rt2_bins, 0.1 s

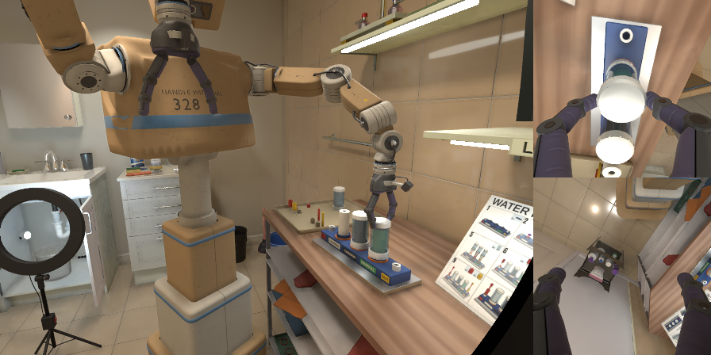R 293 -187 1301, 0 0 -100, 0 100 0, 126, tips 0 -74 146, 0 74 147. L 489 317 967, 0 0 -100, -24 -97 0, 48, tips 0 32 145, 0 -33 146. Base. Camera 815 -481 1286, -69 69 -22, 71 70 -2

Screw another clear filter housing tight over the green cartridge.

0 128 128 128 128 128 128 0 128 128 128 128 128 128 128 128 128 128 129 104 188 128 134 132 128 120 135 128 128 128
